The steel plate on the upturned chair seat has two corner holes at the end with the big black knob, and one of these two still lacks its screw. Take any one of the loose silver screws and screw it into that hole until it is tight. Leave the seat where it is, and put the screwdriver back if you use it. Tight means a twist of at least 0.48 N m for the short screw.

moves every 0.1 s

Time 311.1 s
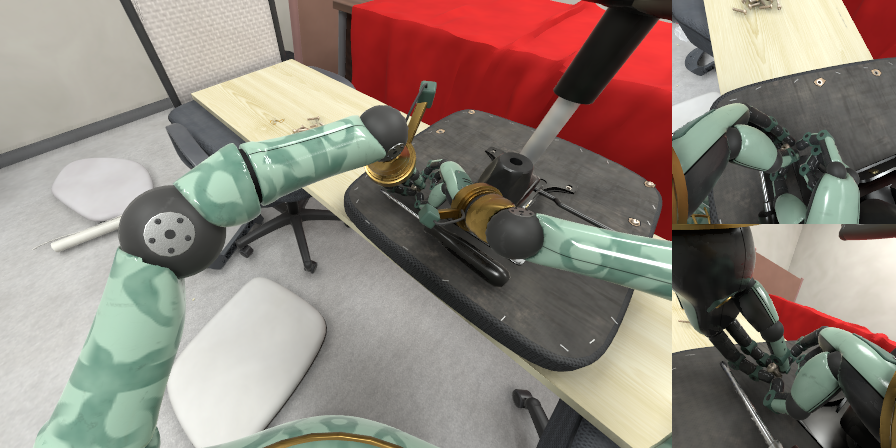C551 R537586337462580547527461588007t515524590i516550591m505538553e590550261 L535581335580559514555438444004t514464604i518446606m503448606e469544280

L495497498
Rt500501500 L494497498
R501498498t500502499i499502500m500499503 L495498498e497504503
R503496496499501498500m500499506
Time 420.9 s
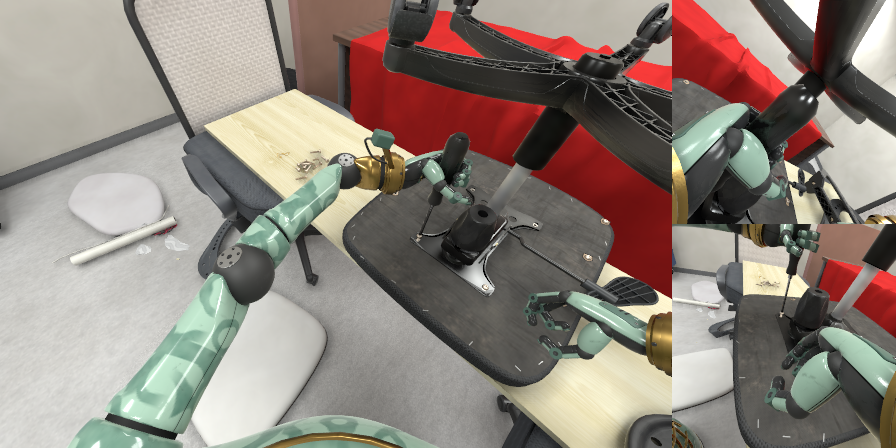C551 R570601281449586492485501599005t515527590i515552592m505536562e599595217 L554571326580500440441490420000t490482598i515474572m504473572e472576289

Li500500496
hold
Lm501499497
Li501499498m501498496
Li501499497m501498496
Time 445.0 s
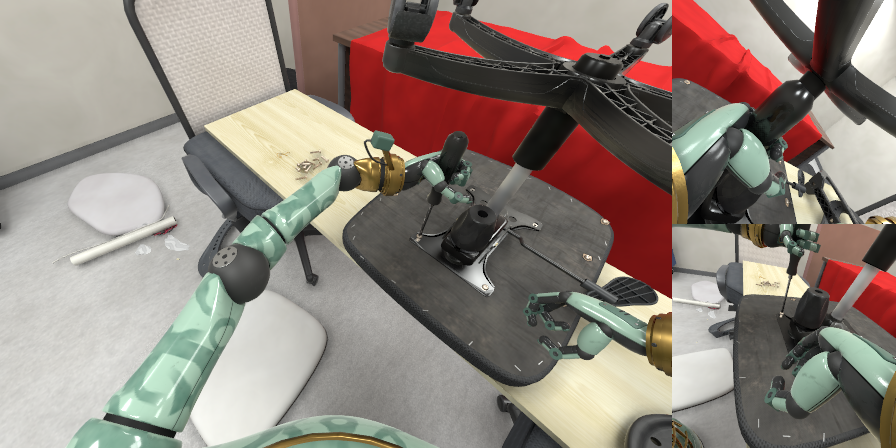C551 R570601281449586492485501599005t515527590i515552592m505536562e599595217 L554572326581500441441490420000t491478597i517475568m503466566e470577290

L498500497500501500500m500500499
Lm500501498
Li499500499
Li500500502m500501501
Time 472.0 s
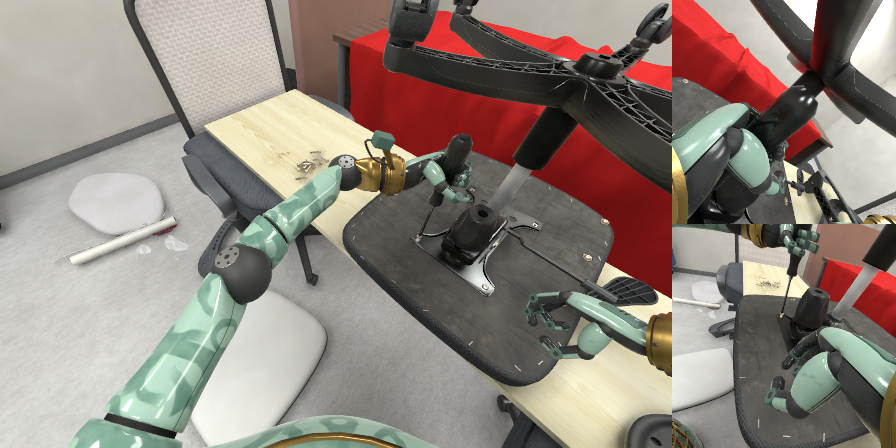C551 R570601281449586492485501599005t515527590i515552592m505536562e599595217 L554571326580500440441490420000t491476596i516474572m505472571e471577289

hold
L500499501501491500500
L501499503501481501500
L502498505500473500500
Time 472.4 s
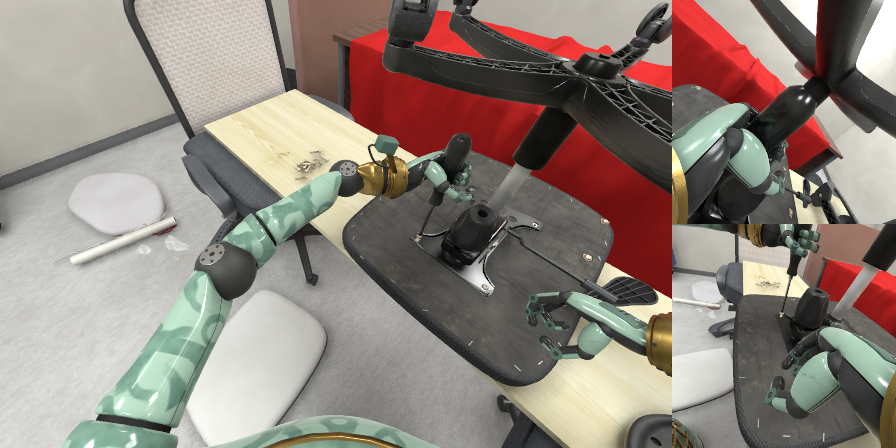C551 R570601281449586492485501599005t515527590i515552592m505536562e599595217 L555571327588501452453490412000t491476596i516474572m505472571e464577291

L504497506500467499500
L504497507500463498500e510443490
L500499512500460499500e531448481
L496501515500458501500e543464476
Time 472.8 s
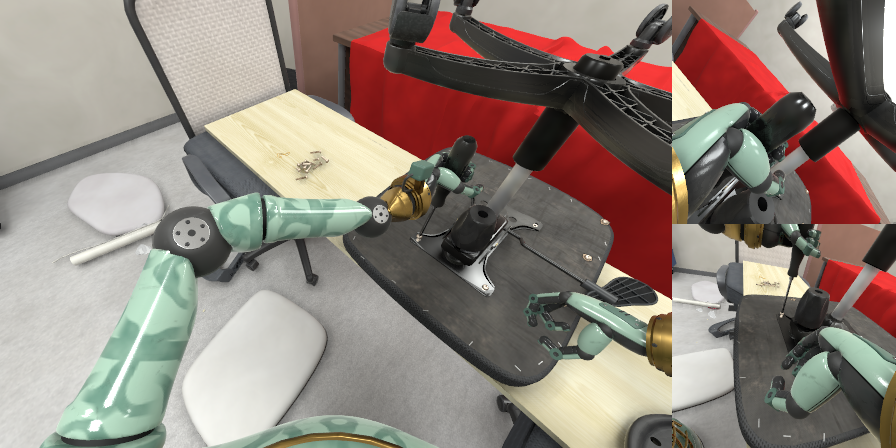C551 R570601281449586492485501599005t515527590i515552592m505536562e599595217 L557571333600499504504490401000t491476596i516474572m505472571e466556288

L495500514501458500500e545489480
L495500510500465500500e537509488
L496501506499474501500e527518494
L497501502499485501500e517515497
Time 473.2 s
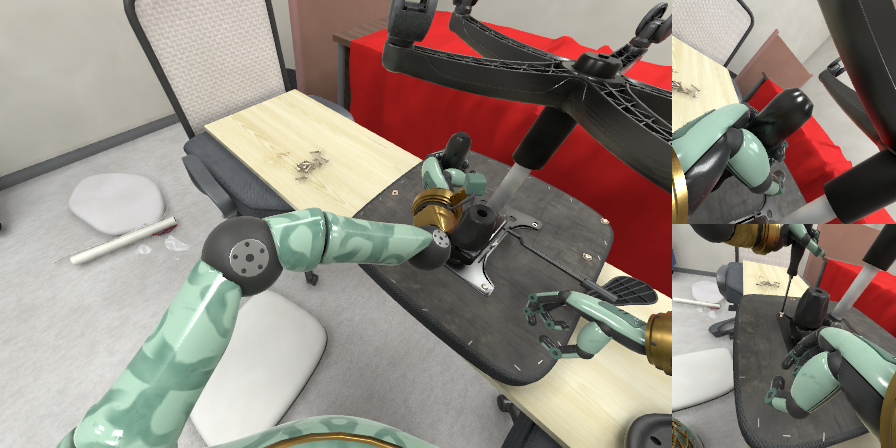C551 R570601281449586492485501599005t515527590i515552592m505536562e599595217 L554571340585500553553491416000t491476596i516474572m505472571e480556282

L498501499500494500500
hold
hold
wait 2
L499500500
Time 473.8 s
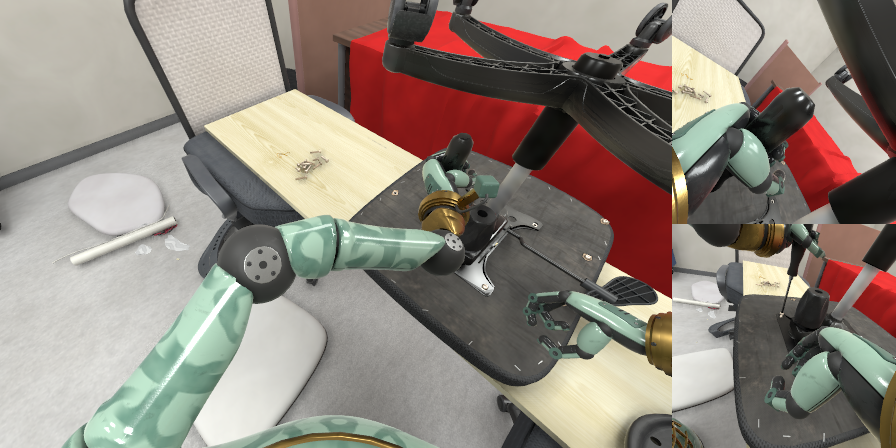C551 R570601281449586492485501599005t515527590i515552592m505536562e599595217 L554571340582500558557491419000t491476596i516474572m505472571e482557282

L500500500
hold
hold
L498499499i500499495m500500495
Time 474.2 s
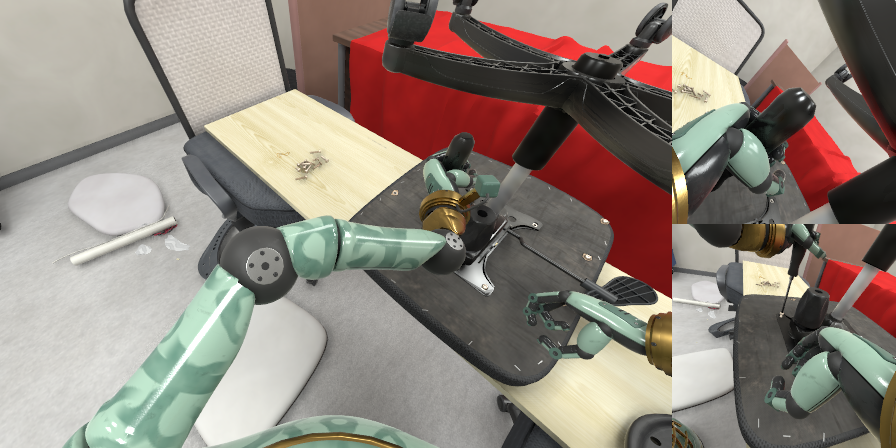C551 R570601281449586492485501599005t515527590i515552592m505536562e599595217 L555571341582500558557491419000t491476596i516474572m505472571e482558282

Li500499494m499501490
Li500499494m499502489
Li499499494m498502487
Li499498494m498501487
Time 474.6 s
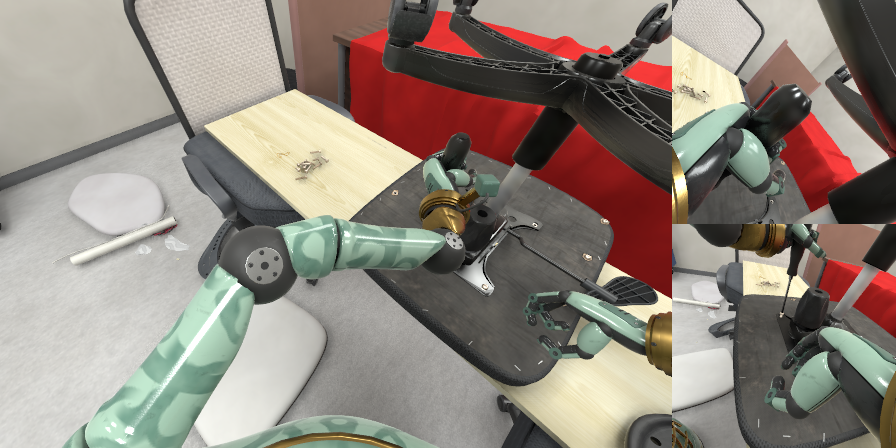C551 R570601281449586492485501599005t515527590i515552592m505536562e599595217 L555571341582500558557491419000t491476596i516473565m504475560e482558282

Li499499494m499500488
Li499499494
Li499499494m501498494
Lt500499500
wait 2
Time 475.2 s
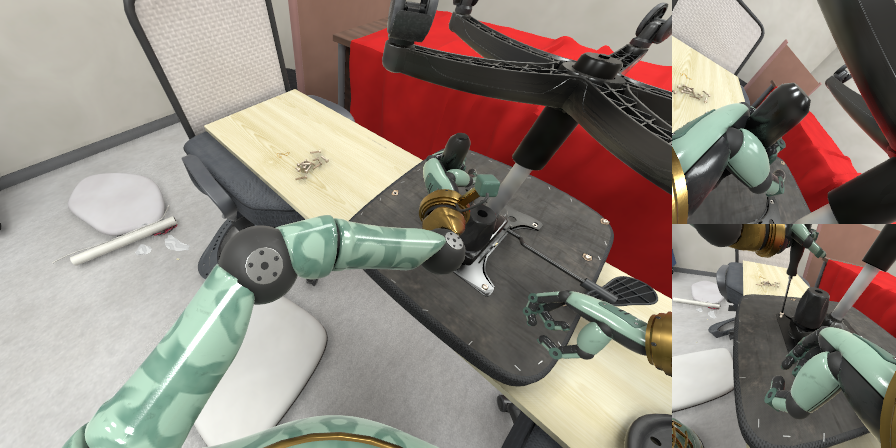C551 R570601281449586492485501599005t515527590i515552592m505536562e599595217 L555571341582500558557491419000t491476596i515472564m504476557e482558282

L500500497500507500500
L501500495500515500500
L501501492499523499500
L501501490499530499500
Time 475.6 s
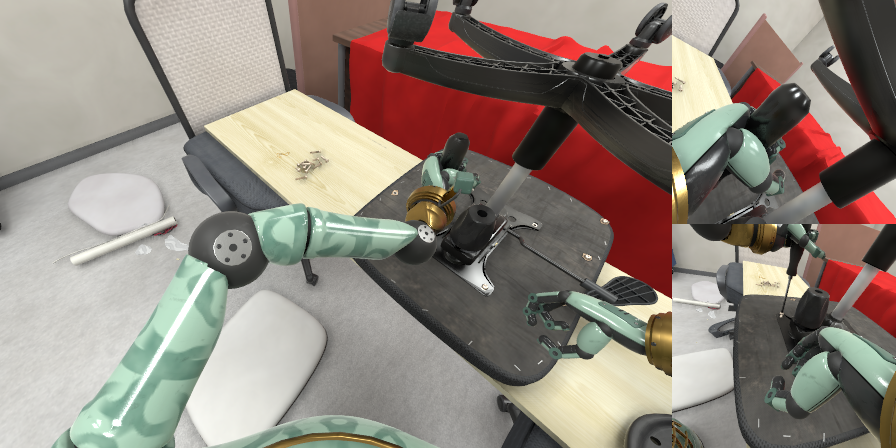C551 R570601281449586492485501599005t515527590i515552592m505536562e599595217 L556571339592500539539491409000t491476596i515472564m504476557e475556285

L501501488500533500500
L501501488500533500500
L499501488500533500500
L497501488500533500500
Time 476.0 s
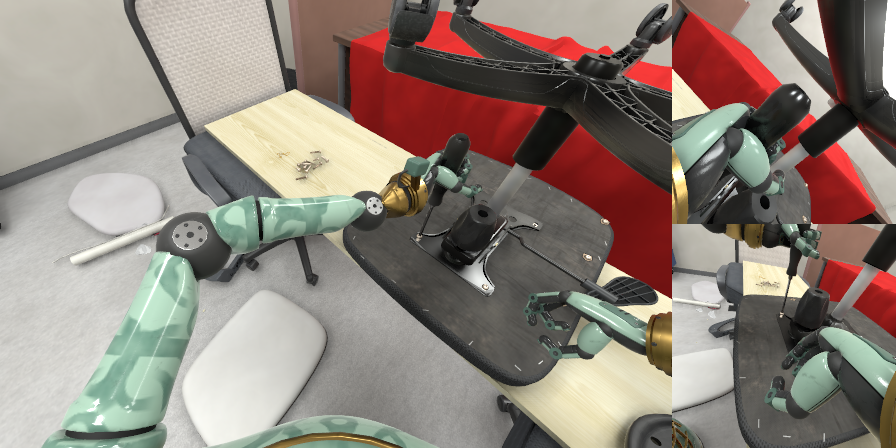C551 R570601281449586492485501599005t515527590i515552592m505536562e599595217 L557571332600500491491491401000t491476596i515472564m504476557e462563290

L495501489500533500500
L493501492499531500500
L493502493499526499500
L495501493500519498500
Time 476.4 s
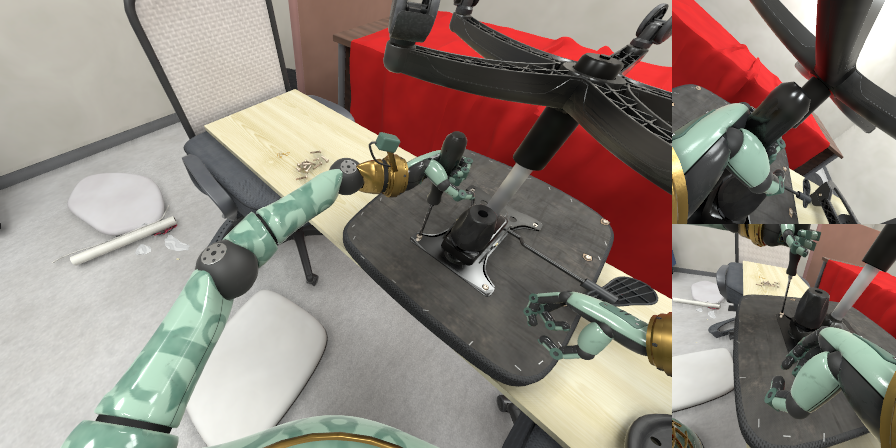C551 R570601281449586492485501599005t515527590i515552592m505536562e599595217 L555571327586501448449490415000t491476596i515472564m504476557e467576291

L497501495500510499500
L498501497
hold
L499501498499500499500
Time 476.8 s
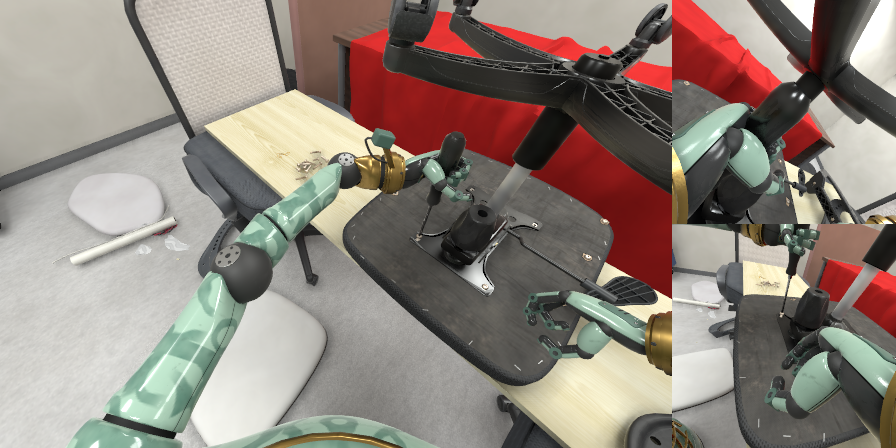C551 R570601281449586492485501599005t515527590i515552592m505536562e599595217 L554571326581501441441490420000t491476596i515472564m504476557e472576290

hold
hold
Li500501505m500502507
Li500501506m500499511
Li500501506m501497513
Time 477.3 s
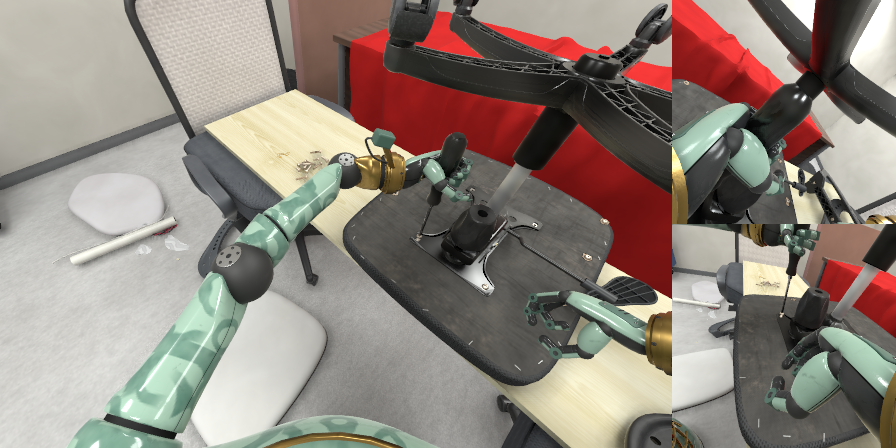C551 R570601281449586492485501599005t515527590i515552592m505536562e599595217 L554571326580501441441490420000t491476596i515473568m504477562e472576290

Li500501506m501495514
Li500501505m500500507
L498499497i500501502m500503503
Li501500499m500501498
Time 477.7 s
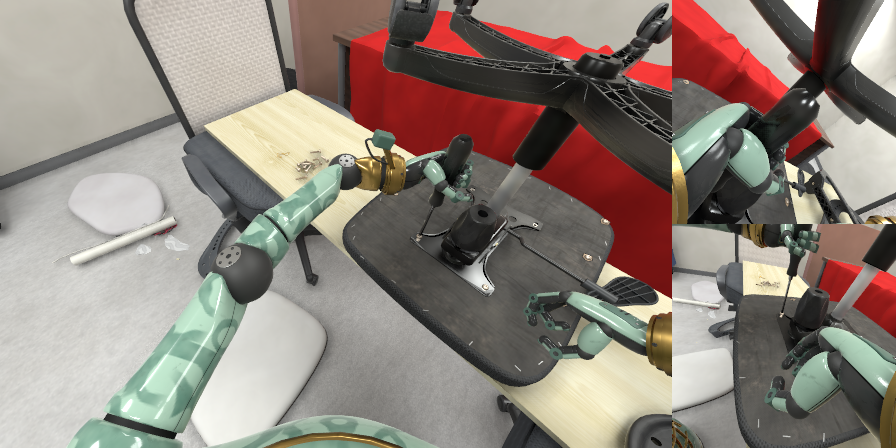C551 R570601281449586492485501599005t515527590i515552592m505536562e599595217 L554571326580500441441490420000t491475596i515474574m504475574e472576289

Li501500498m500499497
Lm500497498
hold
hold
Lm500499500
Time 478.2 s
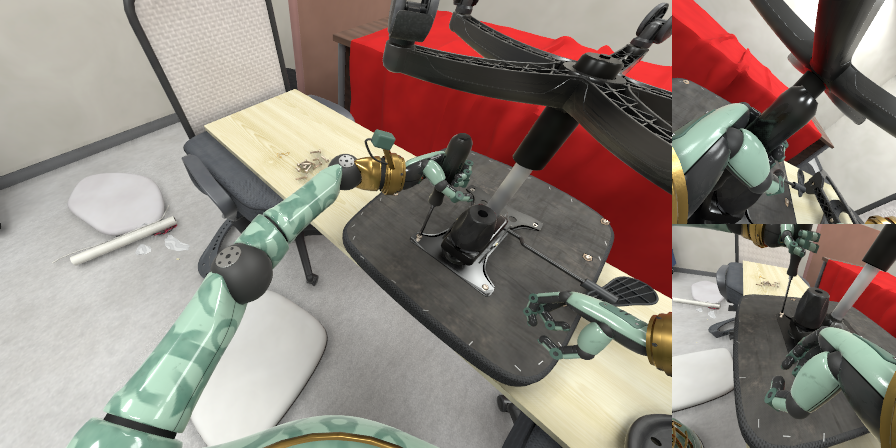C551 R570601281449586492485501599005t515527590i515552592m505536562e599595217 L554571326581500441441490420000t491475596i516474572m504473571e472576289

hold
L497500497
hold
L498500497
hold
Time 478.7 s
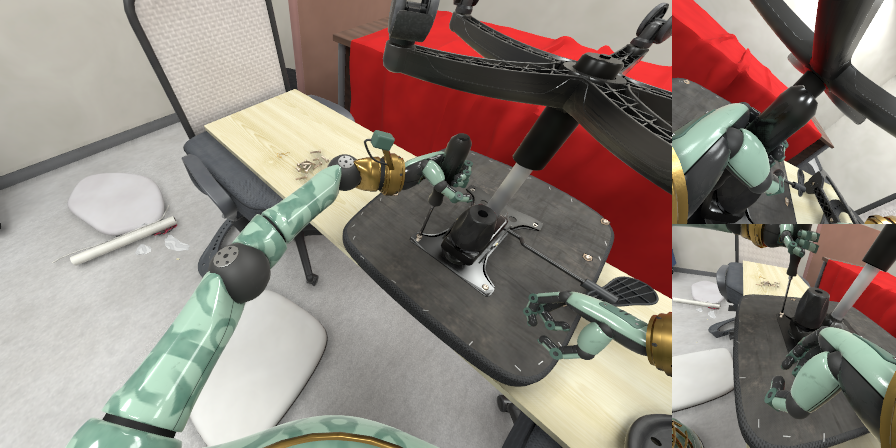C551 R570601281449586492485501599005t515527590i515552592m505536562e599595217 L554571326581500441441490420000t491475596i516474572m504472571e471576290

hold
L500499500500492500500
L502499503500482500500
L502498505501473500500
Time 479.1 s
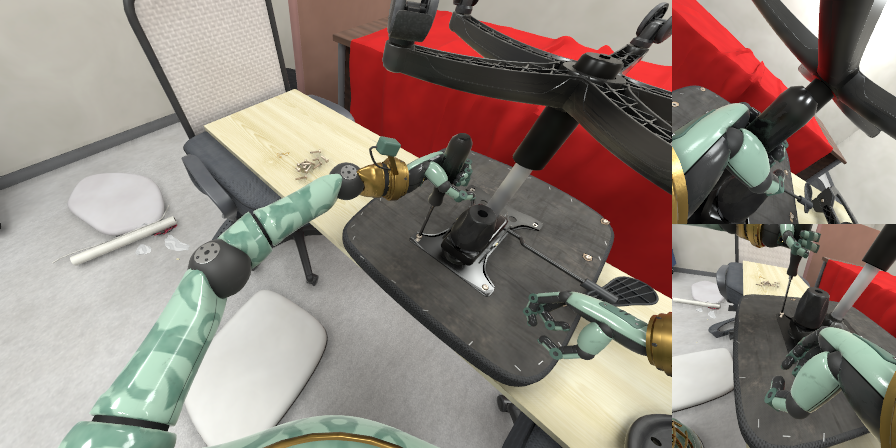C551 R570601281449586492485501599005t515527590i515552592m505536562e599595217 L555571328590501457457490410000t491475596i516474572m504472571e464576291

L504497506501466500500
L503497508500463499500e509446491
L500499512500460499500e530452483
L497501514500458500500e542467478
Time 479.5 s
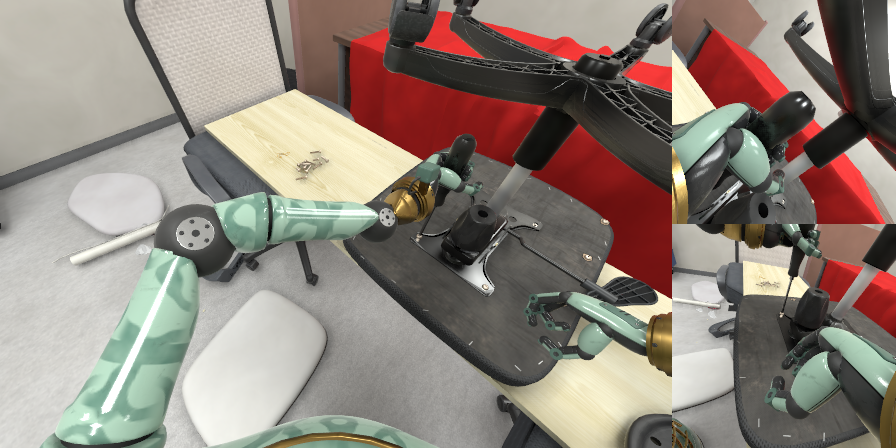C551 R570601281449586492485501599005t515527590i515552592m505536562e599595217 L557571334599500512512490401000t491475596i516474572m504472571e466557288

L495500514501458500500e546486478
L495500510500465500500e539505486
L496501505500474501500e528516493
L497501502499485501500e517515497
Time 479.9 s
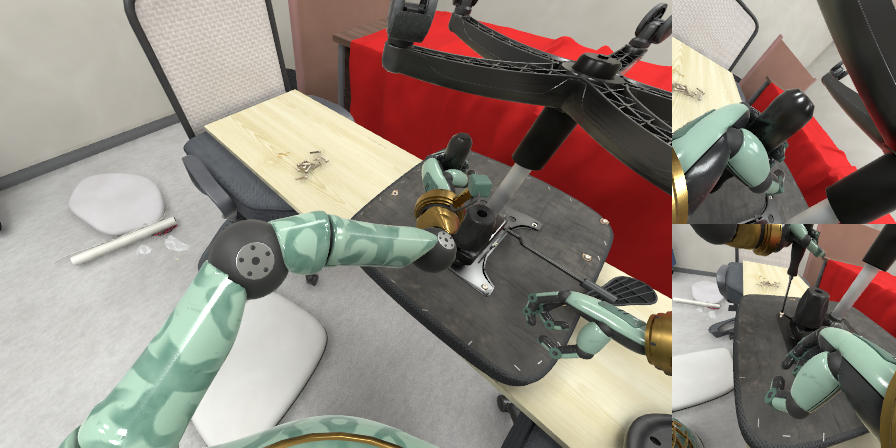C551 R570601281449586492485501599005t515527590i515552592m505536562e599595217 L554571340583500555555491417000t491475596i516474572m504472571e480556282

L498501500499494500500
L499500499500499499500
hold
hold
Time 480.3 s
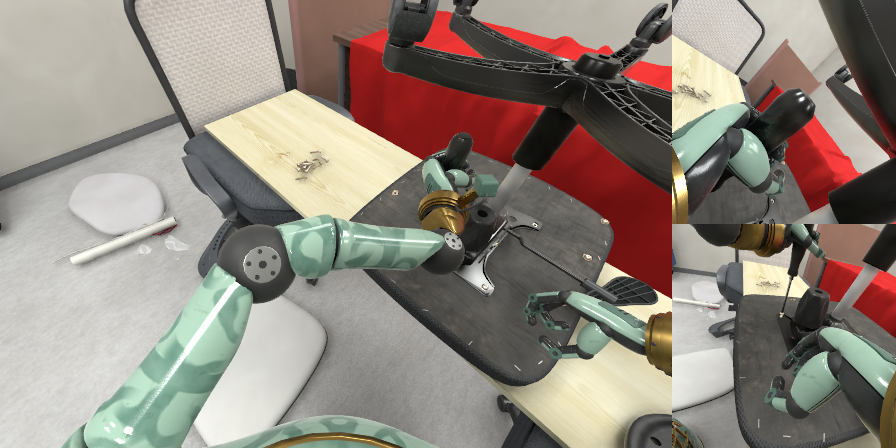C551 R570601281449586492485501599005t515527590i515552592m505536562e599595217 L554571340582500558557490419000t491475596i516474572m504472571e482557282

Li500499494m500501491
Lm500501490
Li500499494m500501490
Li500499494m500500489
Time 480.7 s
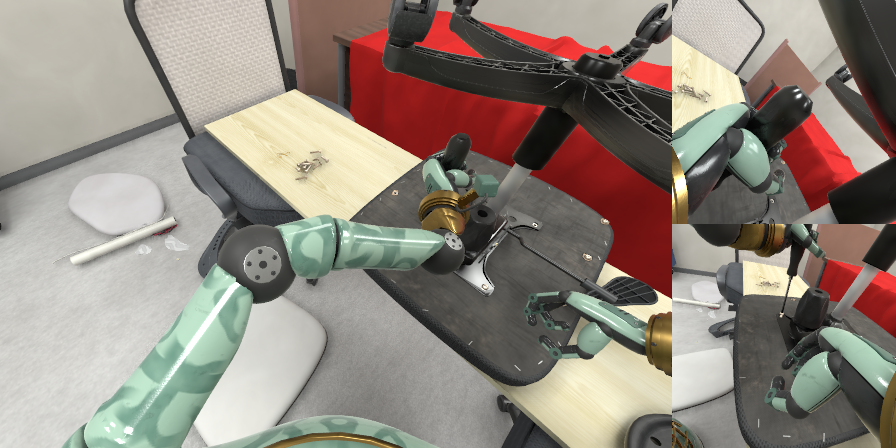C551 R570601281449586492485501599005t515527590i515552592m505536562e599595217 L554571340582500557557490419000t491475596i516473566m504473565e482557282

Li500499494m500501488
Li500499494m500501488
Li500498494m501500489
Li500498494
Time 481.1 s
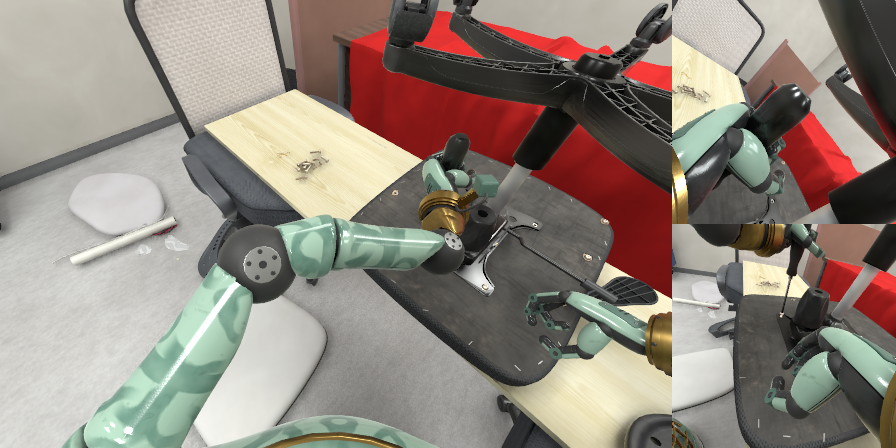C551 R570601281449586492485501599005t515527590i515552592m505536562e599595217 L554571340582500557557490419000t491475596i516472564m505476559e482557282

Lm501498493
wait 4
L500499499
hold
L499500499
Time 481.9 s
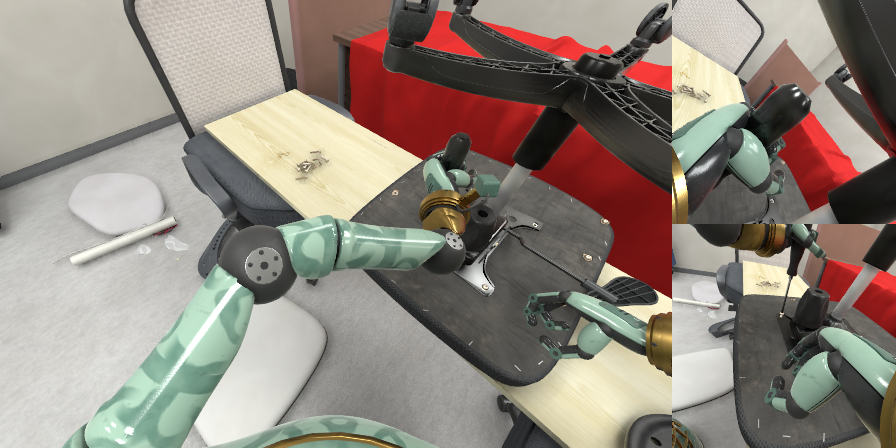C551 R570601281449586492485501599005t515527590i515552592m505536562e599595217 L555571341582500557557491418000t491475596i516472563m505476559e482557281

hold
hold
L500500497500507500500
L501500495500515499500
L501500493500523499500
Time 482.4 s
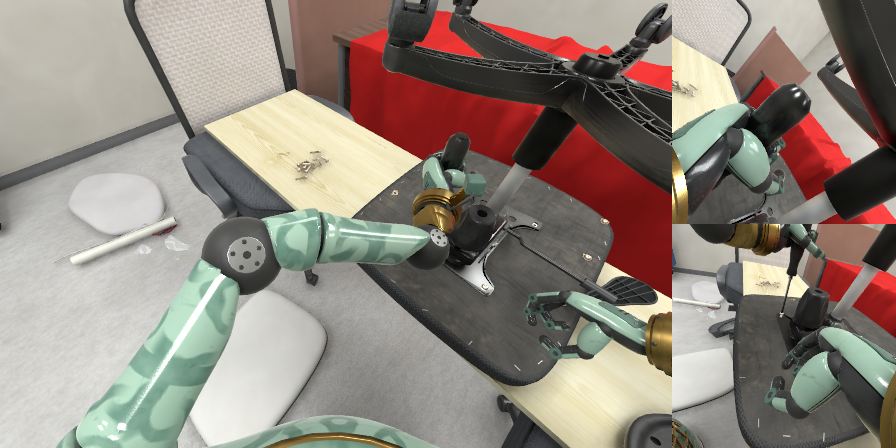C551 R570601281449586492485501599005t515527590i515552592m505536562e599595217 L555571339590500544544491411000t491475596i516472563m505476559e478556283

L502501490500529499500
L501501488499532499500
L500501488499533500500
L500501488500534500500
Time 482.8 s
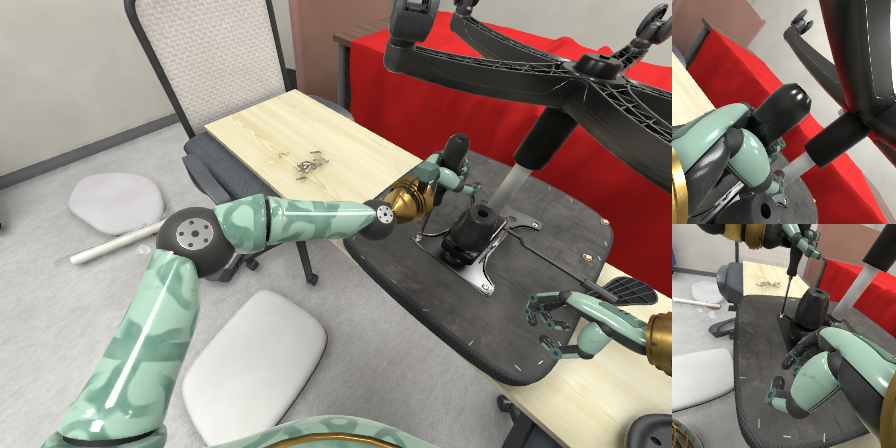C551 R570601281449586492485501599005t515527590i515552592m505536562e599595217 L557571334600501503503490401000t491475596i516472563m505476559e465559289

L498500488500533499500
L495500490499532499500
L493501491499531500500
L493501492500526499500
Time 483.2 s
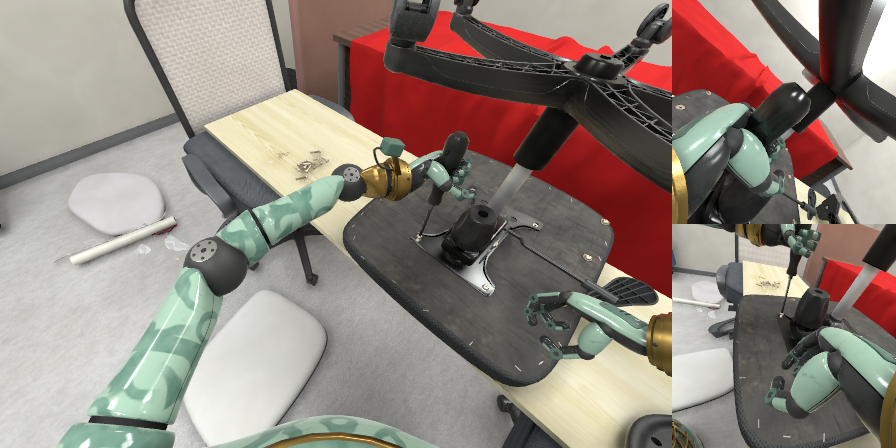C551 R570601281449586492485501599005t515527590i515552592m505536562e599595217 L555571328588501452452490413000t491475596i516472563m505476559e464575291

L495501492500519499500
L497501494499511499500
hold
hold
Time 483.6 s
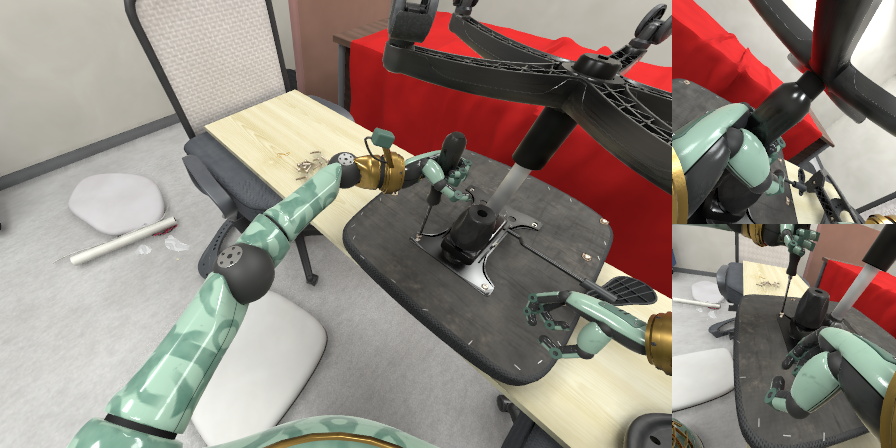C551 R570601281449586492485501599005t515527590i515552592m505536562e599595217 L554571326580501440441490420000t491475596i516472563m505476559e472576290

hold
Li500501506m500500509
Lm500498512
Li500501506m500496514
Li500501506m500495513
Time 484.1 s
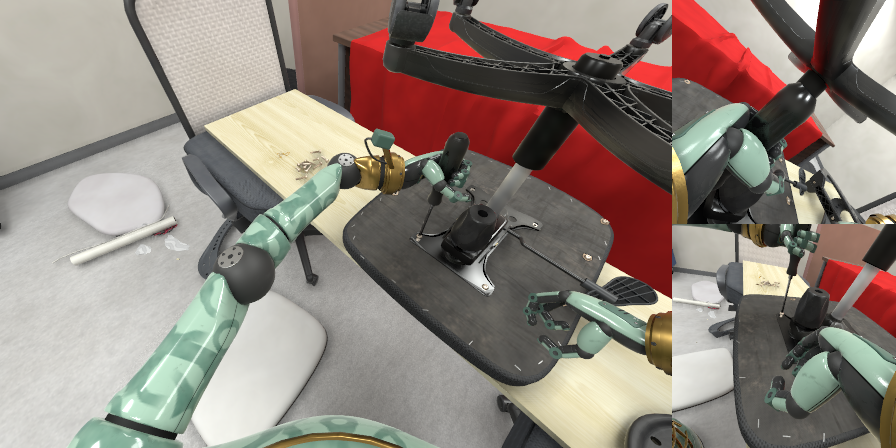C551 R570601281449586492485501599005t515527590i515552592m505536562e599595217 L554572326580501440441489420000t491475596i516473569m505475570e472576289

Li500501505m500500507
Li500501502m500501499
Li500500499m500501495
hold
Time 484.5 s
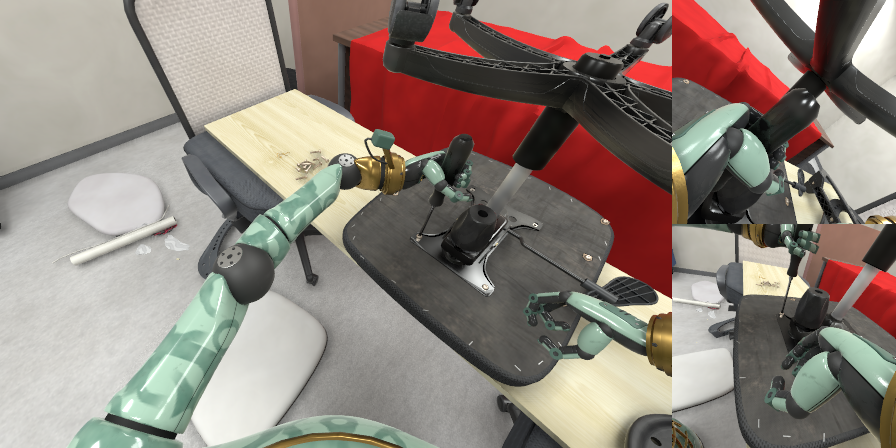C551 R570601281449586492485501599005t515527590i515552592m505536562e599595217 L554571326580500440441490420000t491475596i516474573m505474574e472576289

Lm500499497
hold
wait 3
L498500496m500499500
hold
